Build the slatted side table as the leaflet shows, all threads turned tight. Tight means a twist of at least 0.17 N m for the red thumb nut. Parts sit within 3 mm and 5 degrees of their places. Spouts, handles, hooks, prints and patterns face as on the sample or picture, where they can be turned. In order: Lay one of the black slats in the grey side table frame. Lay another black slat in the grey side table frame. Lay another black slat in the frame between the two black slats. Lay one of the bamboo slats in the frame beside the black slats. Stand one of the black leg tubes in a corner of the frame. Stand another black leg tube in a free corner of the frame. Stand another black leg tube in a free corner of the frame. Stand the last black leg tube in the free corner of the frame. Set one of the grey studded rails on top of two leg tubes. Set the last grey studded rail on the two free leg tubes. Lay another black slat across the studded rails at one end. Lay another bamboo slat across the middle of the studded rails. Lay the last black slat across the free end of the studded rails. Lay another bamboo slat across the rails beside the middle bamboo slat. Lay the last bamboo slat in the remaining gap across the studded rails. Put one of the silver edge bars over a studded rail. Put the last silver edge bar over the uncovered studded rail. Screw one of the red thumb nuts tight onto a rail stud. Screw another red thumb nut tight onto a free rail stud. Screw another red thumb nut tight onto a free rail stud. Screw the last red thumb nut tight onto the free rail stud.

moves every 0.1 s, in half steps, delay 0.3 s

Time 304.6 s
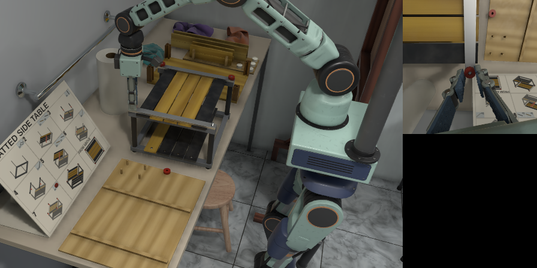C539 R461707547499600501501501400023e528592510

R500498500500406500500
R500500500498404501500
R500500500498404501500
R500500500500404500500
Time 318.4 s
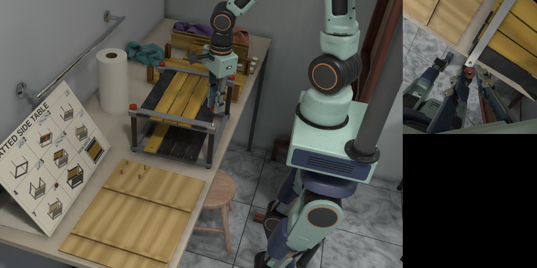C539 R525693529500600500444500583022e583557517

R500500500501406502500
R500500500501406502500
R500500500500408500500
R500500500500416500500
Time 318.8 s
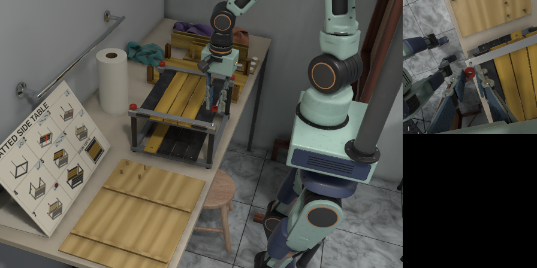C539 R525693529500600500404500528022e583557518

R500500500500446500500
R502500499500480500500
hold
hold
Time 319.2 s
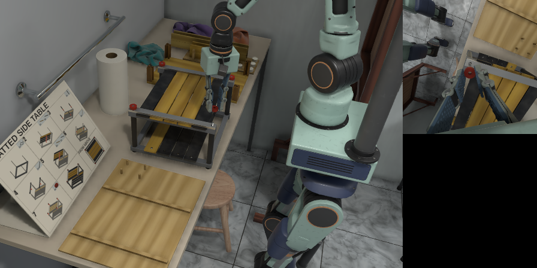C539 R525693529499600500406499465022e584557519

R498506501
R498516501
R498530501
R498540501
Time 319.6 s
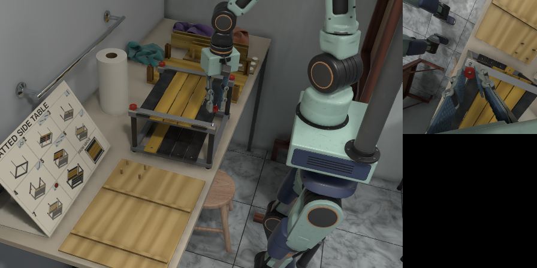C539 R525693529499600500408499461022e584557519

R498538501e472514533
R500532500
R500524500
R500516500
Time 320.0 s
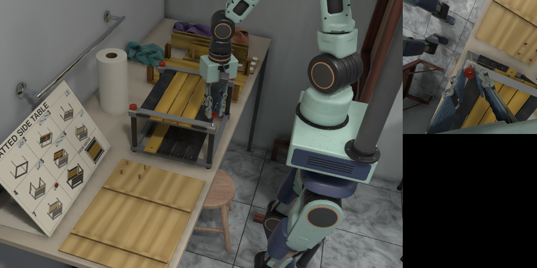C539 R525700529500600500408500461022e579559524

R500510500
R500506500
hold
hold
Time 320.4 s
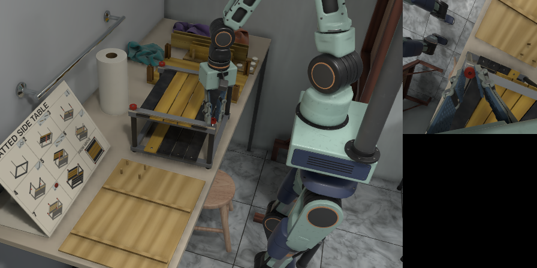C539 R525705529499600500408499461022e575562529

hold
hold
R500506500500514500500
R500510500500532500500
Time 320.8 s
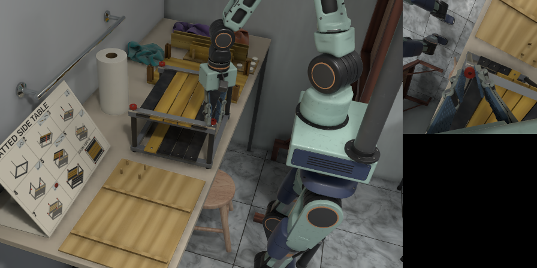C539 R525706529499600500408499461022e574562529

R500506500500562500500
R498502501500588500500
R498502501500602500500
R498502501500604500500
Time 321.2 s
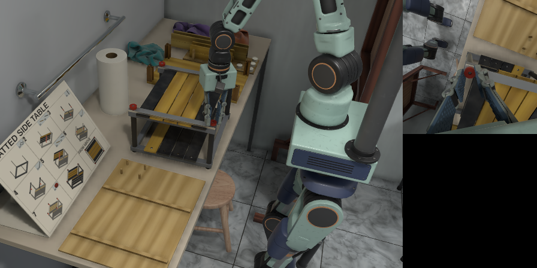C539 R525707529499600500402499478022e573562529

R498502501500604500500
R498502501500604500500
R499502498500604500500
R499502498500604500500
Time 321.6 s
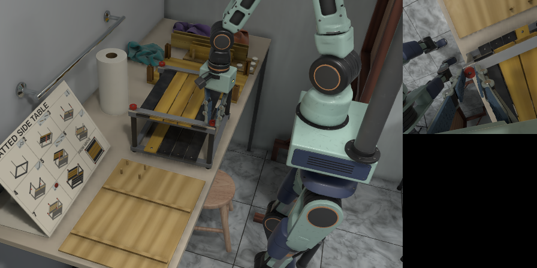C539 R525707529499600500414499552022e571562524

R499502498500604500500
R499502498498604501500
R499502498498604501500
R499502498500604500500
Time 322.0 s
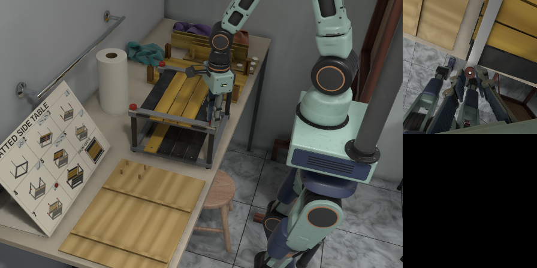C539 R525707529499600501477499597022e570561519

R499502498499602498500
R499502498498604501500
R499502498498604501500
R499502498498604501500
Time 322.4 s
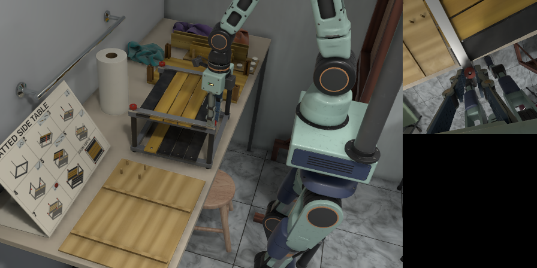C539 R525707529499600501545500589022e569561515

R499502498498606501500
R499502498498606501500
R499502498498604501500
R499502498498604501500
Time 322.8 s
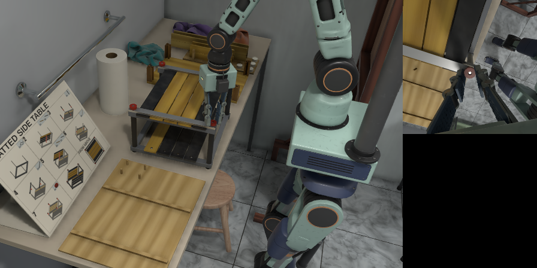C539 R525707529500600501598500522022e567561511

R499502498500602500500
R499502498500602500500
R499502498500604500500
R499502498500598500500
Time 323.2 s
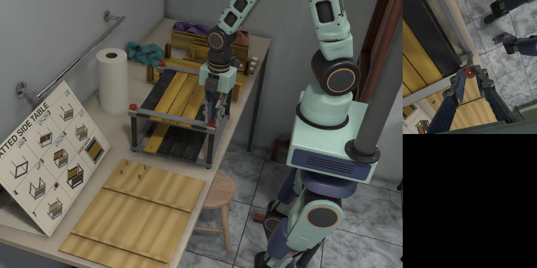C539 R525707530500600500584500446022e566562507

R499502498500560500500
hold
hold
hold
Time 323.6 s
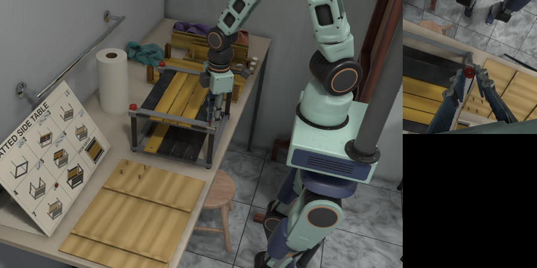C539 R525707530499600500527501404022e564563502

R499500498500532500500
R499500498500564500500
R499498498500568500500
R499498498500560500500
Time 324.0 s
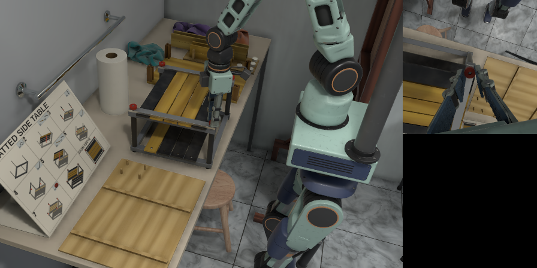C539 R525707530500600500523500403022e564563501

R499498498500558500500
R499498498500552500500
R499498498500532500500
hold
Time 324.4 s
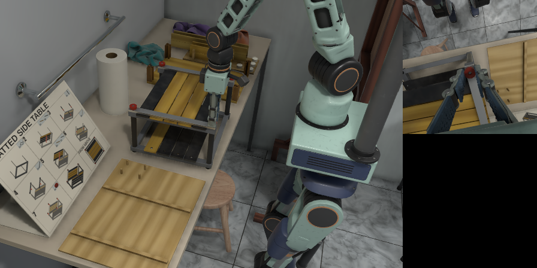C539 R525707529499600500470500405022e563563498

hold
R499498498500486500510
R499498498500468500509
R499498498500436500500
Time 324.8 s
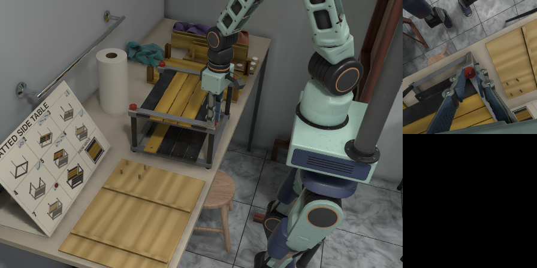C539 R525707529499600500452500412022e562564495

R500500500500406500500
R500500500500394500500
R500500500500394500500
R500500500501394502500
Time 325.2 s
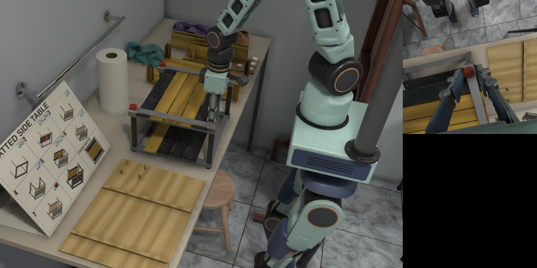C539 R525707529499600500485500401031e563563497

R500500500501396502500
R500500500500396500500
R500500500500396500500
R501500502500394500500
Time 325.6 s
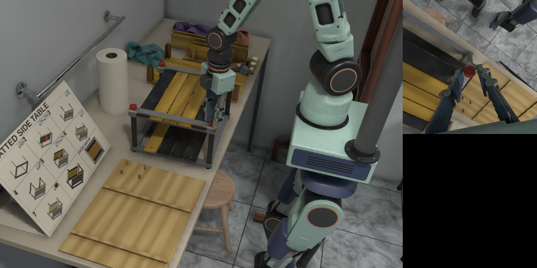C539 R525707529499600501562501421031e565562503

R501500502500394500500
R500500500500394500500
R500500500500394500500
R500500500500394500500
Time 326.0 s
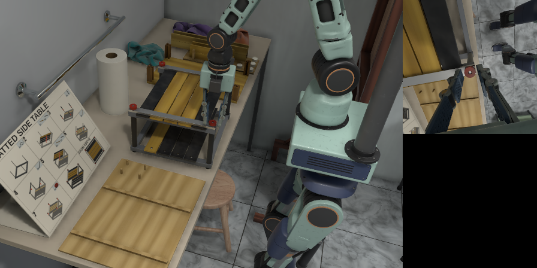C539 R525707529499600500599501490031e567561508

R500500500500394500500
R500500500500394500500
R500500500500394500500
R500498500500396500500
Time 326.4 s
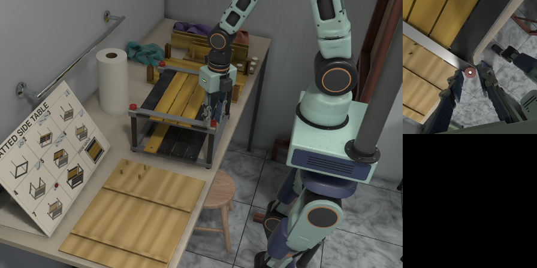C539 R525707529499600500576501565031e568561512

R500500500502396499500
R500500500500396500500
R500500500500394500500
R501500502500396500500
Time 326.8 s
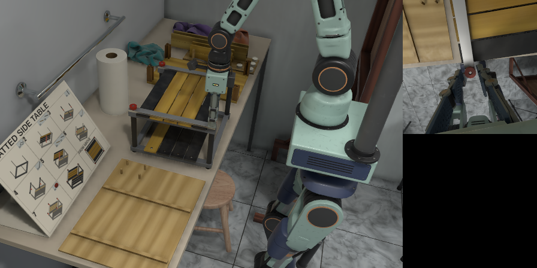C539 R525707529499600500506500600031e569561517

R500500500500396500500
R500500500500396500500
R500500500500394500500
R500500500500394500500
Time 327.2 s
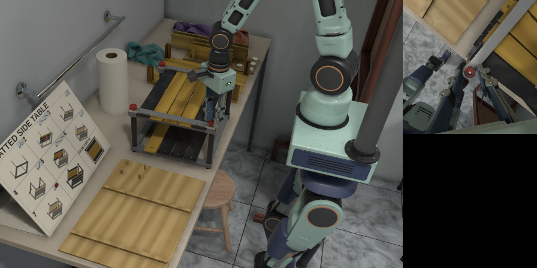C539 R525707529500600500432500573031e570561521

R500500500500396500500
R500500500500396500500
R500500500500394500500
R500500500500394500500e509506534
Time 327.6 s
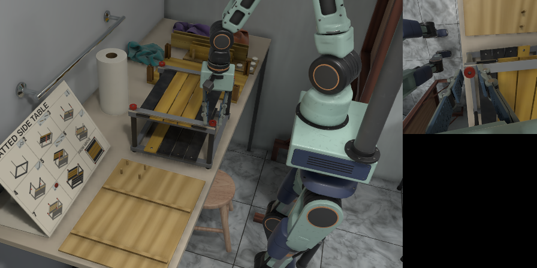C539 R525707529500600500400500501031e572562525

R500500500500402500500
R498500501500440500500
R500500500500480500500
hold
